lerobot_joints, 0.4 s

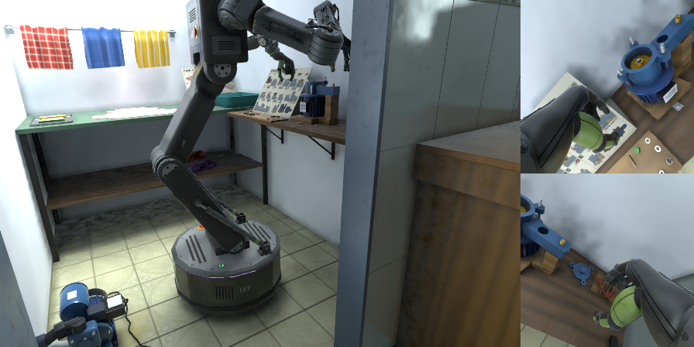R joints 52 46 -43 123 47 -93 46, 472 -183 1020, 0 1 -100, 99 14 0, 56, tips 15 11 124, 21 82 126, 4 83 126, -13 83 122, -28 85 109. L joints 54 65 -58 128 48 -75 53, 442 237 973, 0 1 -100, -99 11 0, 22, tips 15 -21 125, 15 -73 125, 6 -43 74, -10 -40 66, -21 -40 59. Torso joints 456. Base. Camera -329 -1296 1027, 35 88 -32, 93 -38 -3
{"right_j1.pos": 52.0, "right_j2.pos": 46.2, "right_j3.pos": -43.1, "right_j4.pos": 122.7, "right_j5.pos": 46.8, "right_j6.pos": -92.8, "right_j7.pos": 46.5, "right_grip.pos": 58, "right_thumb_x.pos": 14.8, "right_thumb_y.pos": 11.4, "right_thumb_z.pos": 124.3, "right_index_x.pos": 20.9, "right_index_y.pos": 82.2, "right_index_z.pos": 125.8, "right_middle_x.pos": 4.1, "right_middle_y.pos": 82.6, "right_middle_z.pos": 125.6, "right_ring_x.pos": -12.8, "right_ring_y.pos": 83.1, "right_ring_z.pos": 121.9, "right_little_x.pos": -27.6, "right_little_y.pos": 84.9, "right_little_z.pos": 108.9, "left_j1.pos": 53.8, "left_j2.pos": 64.6, "left_j3.pos": -57.8, "left_j4.pos": 127.9, "left_j5.pos": 48.2, "left_j6.pos": -75.3, "left_j7.pos": 53.3, "left_grip.pos": 23, "left_thumb_x.pos": 15.2, "left_thumb_y.pos": -21.4, "left_thumb_z.pos": 124.7, "left_index_x.pos": 15.0, "left_index_y.pos": -73.1, "left_index_z.pos": 125.4, "left_middle_x.pos": 6.3, "left_middle_y.pos": -43.1, "left_middle_z.pos": 74.1, "left_ring_x.pos": -9.9, "left_ring_y.pos": -40.0, "left_ring_z.pos": 66.0, "left_little_x.pos": -21.1, "left_little_y.pos": -39.6, "left_little_z.pos": 59.2, "t1.pos": 455.9, "forward.pos": 0.0, "left.pos": 0.0, "turn_left.pos": 0.0}

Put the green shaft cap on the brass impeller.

{"right_j1.pos": 52.1, "right_j2.pos": 46.0, "right_j3.pos": -43.2, "right_j4.pos": 122.5, "right_j5.pos": 46.8, "right_j6.pos": -92.8, "right_j7.pos": 46.4, "right_grip.pos": 58, "right_thumb_x.pos": 14.8, "right_thumb_y.pos": 11.5, "right_thumb_z.pos": 124.3, "right_index_x.pos": 20.9, "right_index_y.pos": 82.0, "right_index_z.pos": 125.8, "right_middle_x.pos": 4.2, "right_middle_y.pos": 82.5, "right_middle_z.pos": 125.6, "right_ring_x.pos": -12.7, "right_ring_y.pos": 83.3, "right_ring_z.pos": 122.0, "right_little_x.pos": -27.9, "right_little_y.pos": 85.7, "right_little_z.pos": 109.6, "left_j1.pos": 37.2, "left_j2.pos": 70.1, "left_j3.pos": -62.4, "left_j4.pos": 124.8, "left_j5.pos": 31.0, "left_j6.pos": -60.1, "left_j7.pos": 61.2, "left_grip.pos": 15, "left_thumb_x.pos": 15.2, "left_thumb_y.pos": -26.4, "left_thumb_z.pos": 124.7, "left_index_x.pos": 15.1, "left_index_y.pos": -67.2, "left_index_z.pos": 125.4, "left_middle_x.pos": 6.3, "left_middle_y.pos": -44.1, "left_middle_z.pos": 74.1, "left_ring_x.pos": -9.9, "left_ring_y.pos": -40.0, "left_ring_z.pos": 66.7, "left_little_x.pos": -21.1, "left_little_y.pos": -38.6, "left_little_z.pos": 59.2, "t1.pos": 455.8, "forward.pos": 0.0, "left.pos": -0.1, "turn_left.pos": 0.0}
